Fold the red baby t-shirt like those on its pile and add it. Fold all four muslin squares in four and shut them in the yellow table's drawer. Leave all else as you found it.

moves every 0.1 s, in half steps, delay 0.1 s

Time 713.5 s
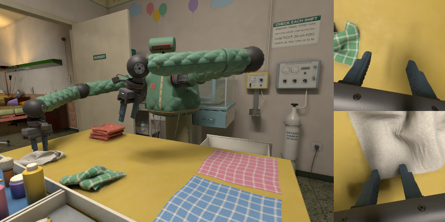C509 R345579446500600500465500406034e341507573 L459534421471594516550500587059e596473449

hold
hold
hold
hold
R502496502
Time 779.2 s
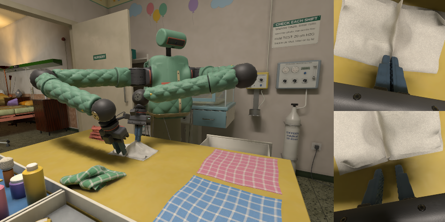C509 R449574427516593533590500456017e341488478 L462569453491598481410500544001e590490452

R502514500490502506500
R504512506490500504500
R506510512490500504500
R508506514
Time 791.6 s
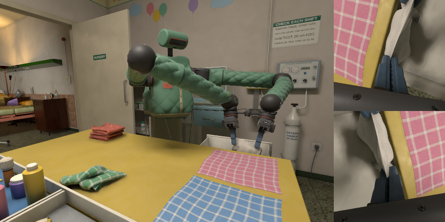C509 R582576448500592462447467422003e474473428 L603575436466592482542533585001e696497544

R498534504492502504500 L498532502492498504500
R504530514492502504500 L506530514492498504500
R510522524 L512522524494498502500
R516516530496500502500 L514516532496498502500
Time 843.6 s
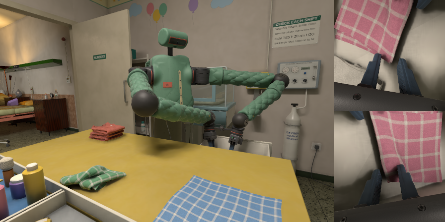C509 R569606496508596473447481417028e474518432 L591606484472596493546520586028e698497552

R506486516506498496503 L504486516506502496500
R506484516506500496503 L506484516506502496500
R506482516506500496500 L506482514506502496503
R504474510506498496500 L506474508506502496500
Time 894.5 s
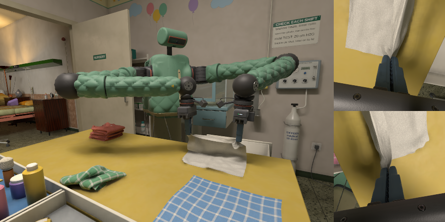C509 R524557435505600497449500414002e396498437 L570557409496600503550500586001e664473491

R488518476514500492500 L492518478514502492500
R490520478514500492500 L490520480514500492500
R490522478514500492500 L492522482514500492500
R490524478512500494500 L492522482512500492500e452514461
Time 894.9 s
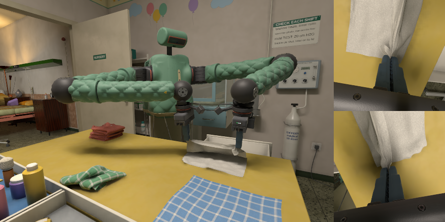C509 R521562429511599508450513414002e390502440 L568561404502599514551487585001e655475483

R492524482508498496500e498520504 L492524482508500494500e454518467
R492526482504498498500e500514502 L492526484e460524470
R492528482502500498500e502514502 L494528484502500498500e468528474
R492532484 L494532486e470532476
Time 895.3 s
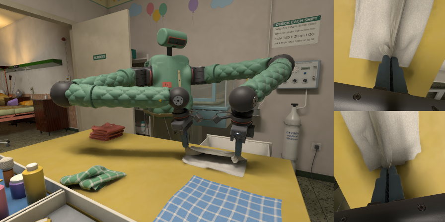C509 R519567425515598515452520415002e388506441 L566567400506598520550479584001e648477477

R492532488 L494532488e474534480
R496528492496500502500 L496528492496500502500e488526492
R498524496492500506500 L498524498492500504500e496528496
R500510498490500506500 L500512500490500506500e504520502
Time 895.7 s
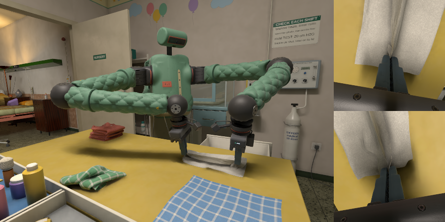C509 R518575422515598515452520415002e387508442 L565574397506598520550480584001e645481474

R500506502492502504500 L502506502492500506500e502516500
L502502502
hold
hold
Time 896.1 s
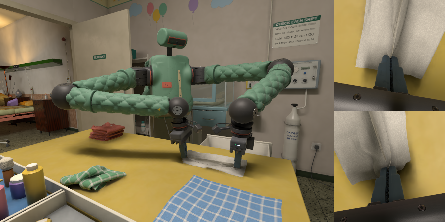C509 R517577421512599509450514414002e388508442 L565577397502599515551486585001e647483476

L500498502
R502498502
R504496504
R504496504
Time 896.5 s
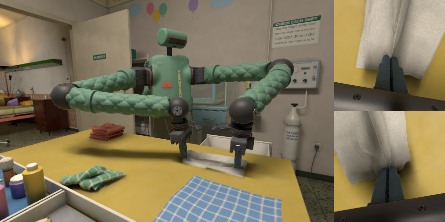C509 R517577421512599510450514414002e388508442 L564577397502599515550486585001e647483476

hold
R502498502
hold
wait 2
R498494496
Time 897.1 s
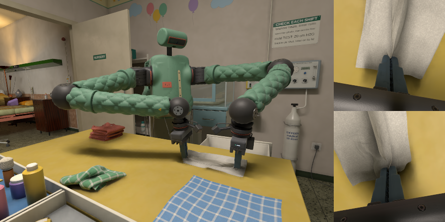C509 R518577421512599510450514414002e389509441 L565577397503599515550486585001e647483476

R496490492
R494488488
R494490488 L502498504
R496494490
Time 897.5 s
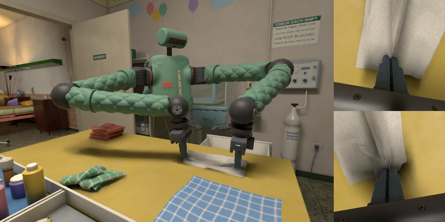C509 R517576419512599510450514414002e388508442 L564577397503599515550486585001e647483476

R496500492
R496502492 L500498502
R496502494
R498500498
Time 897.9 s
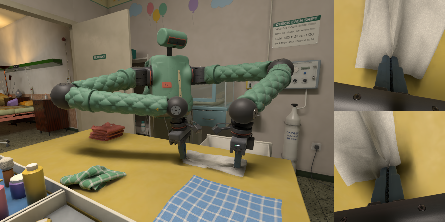C509 R516576417512599510450515414002e387508442 L565577397502599515550486585001e647483476

hold
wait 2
R498498498496500504510 L500498500496500502510
R496498494492500506518 L498500496492500504518
R496498492490500506500 L496500494490500504500
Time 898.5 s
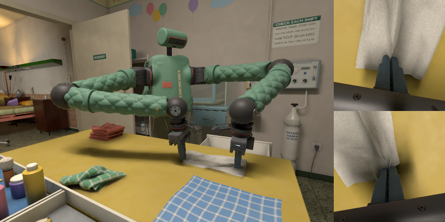C509 R515577416511599509450513414002e388508442 L564577397502599514551487585001e648483476

R496498494490500504526 L494498492490500504523
R496498494492500504500 L494498492492500506500
R496498492492500504500 L494498492492498506500
R496498490492500504500 L492498488492498504500
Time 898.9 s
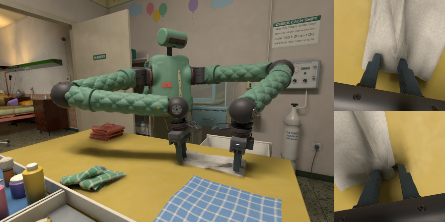C509 R514577414508600502450506414030e388507441 L563577395498600508551494586030e649484477

R494496490494500504500 L490498482494500502500
R492496488496500504500 L488498480496500502500
R492496486496500502503 L486498478496500502503
R490496484 L484496476
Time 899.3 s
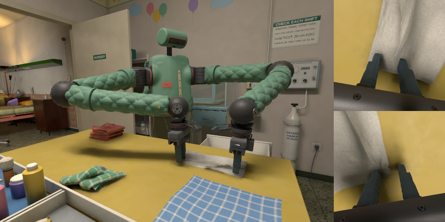C509 R513577412505600498450501414030e388506441 L561578391496600504550499586030e648485476

R488494482 L484496474
R488494482 L484496472e462508474
R490494482 L484498474
R494496490 L490496484
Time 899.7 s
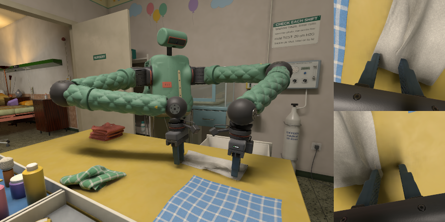C509 R511576408505600497450500413033e387505442 L558578385496600503550500586033e643486473

hold
hold
hold
hold
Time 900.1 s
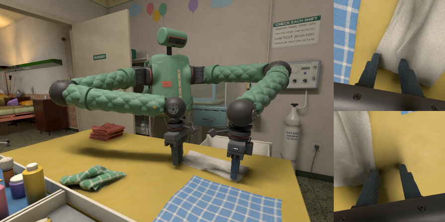C509 R510576406505600497450500414033e387504442 L556578383496600503550500586033e641486472

hold
R500480500 L500480498500498502500
R498464498500496502504 L498460498500496502504
R502452498500486500500 L500448508500486502500
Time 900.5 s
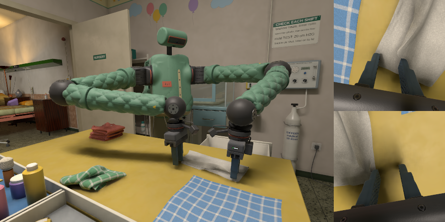C509 R510575406505600497450500414033e386504442 L556577383495600503550500587033e641485472

R506452498500478498506 L500448520500476502505
R512462496498472496500e508498494 L504458534500470504500e518488512
R516474494498468496500e514492490 L509470544502468506500e528492516
R520484494498468494500e518494490 L511484550504468508500e530502522
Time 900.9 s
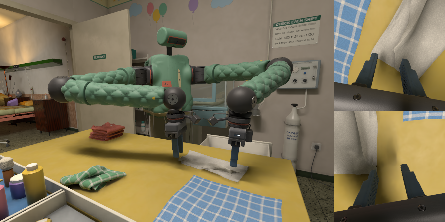C509 R510566405506600497463500407039e386500441 L556567386493600502536501593038e645480475

R522484494498468494500 L511484552502468508500
R522490496498468494500 L509488554502468506500
R522492494500468494500 L507490552502468506500
R522494494500468494500 L505494548500468506500
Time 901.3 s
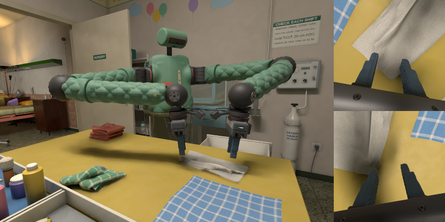C509 R515564403511599498486500401039e388499440 L558564397488599501514501599038e654479481

R522494494500468494500 L503496544500468506500e522506520
R522494496500466494500 L500496540500468506500e514502514
R522496496500466496500e528506488 L496496536500468504500
R522498498500468496500e530504488 L496498534500466504500
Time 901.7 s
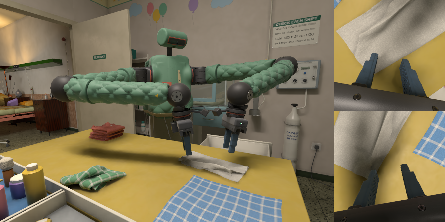C509 R519563402515599502510500400039e390500439 L558564406484599498490501599038e661478487

R524496498500468496500 L494496534500466504500
R524502500502468496500 L494502536500468504500
R526500500500466498500 L494498532500468502500
R524500500500466498500 L492498530498468502500
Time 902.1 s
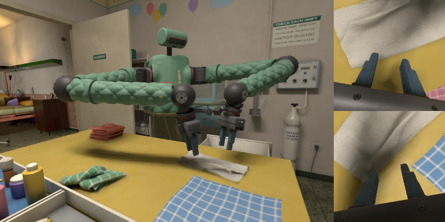C509 R524563401517598506533500406039e395500437 L557564413482598493466500594038e664477491

R524500502502466498500 L490498530498466502500
R526500502502468498500 L490500526500466502500
R524500502500468498500e540502486 L490500522500468502500
R524500502500466498500e542502486 L486502520500468502500
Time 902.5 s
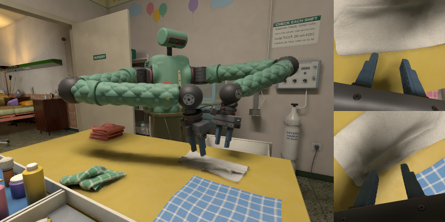C509 R529564400516598511555501416039e401502435 L556564418483598488444500583038e666477493

R522500502500466500500 L486502516500466500500
R520506504500468500500 L484506512500466500500
R520510504500468500500 L484508510500468500500
R516512502500472500500 L486510510500472500500
